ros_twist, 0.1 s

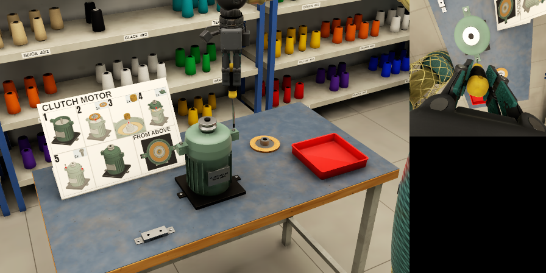R 737 -86 360, 0 0 -100, 61 -79 0, 31. Base. Camera -16 837 882, 59 -63 -52, -74 -67 -3

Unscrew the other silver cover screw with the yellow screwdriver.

twist: {linear: {x: 0.004, y: -0.003, z: 0.006}, angular: {x: 0.03, y: -0.02, z: -2.00}}
gripper: {position: 0.000}
cmd_vel: {linear: {x: 0.000, y: 0.000}, angular: {z: 0.00}}
